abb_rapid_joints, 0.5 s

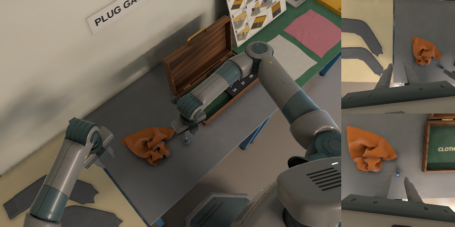R joints 79 30 -87 121 -100 93 -77, 482 -86 104, 0 0 -100, -21 -98 0, 44. L joints 94 45 -84 107 -85 98 -109, 580 235 241, 0 -1 -100, 14 -99 1, 40. Torso joints 712. Base. Camera 200 233 1176, 34 -28 -90, -68 -73 -3
T_ROB_R: MoveAbsJ [78.6,29.8,-86.8,121.3,-99.9,92.9,-77.0], vmax, fine, tool0;
T_ROB_R: g_MoveTo 44.5;
T_ROB_L: MoveAbsJ [93.8,44.8,-83.6,107.3,-84.5,97.6,-108.9], vmax, fine, tool0;
T_ROB_L: g_MoveTo 40.0;
Set_torso [712.2];
Set_base [0.0,0.0,0.0];

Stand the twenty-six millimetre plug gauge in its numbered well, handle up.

T_ROB_R: MoveAbsJ [74.7,29.6,-89.4,119.1,-105.2,90.3,-78.6], vmax, fine, tool0;
